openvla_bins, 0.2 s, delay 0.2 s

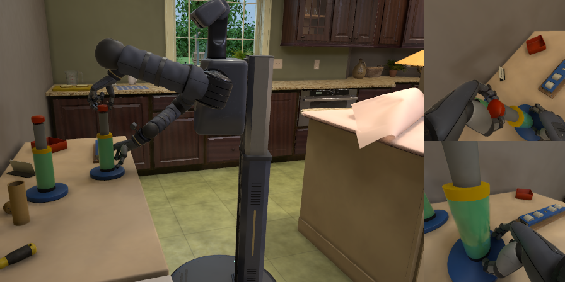R -437 103 1493, -33 91 -26, -89 -21 40, 55, tips 21 18 124, 24 89 126, 9 87 123, -10 41 64, -22 40 58. L -448 -140 1390, -1 96 26, 100 -1 8, 34, tips 17 -22 124, 24 -71 125, 5 -72 125, -10 -40 63, -21 -39 57. Base. Camera 546, 2 -96 -27

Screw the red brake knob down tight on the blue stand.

128 128 128 128 128 128 184 128 128 128 128 128 128 128 128 128 128 128 128 128 128 128 128 128 128 127 200 147 52 127 134 131 128 125 130 129 124 130 128 128 126 128 128 127 128 128 128
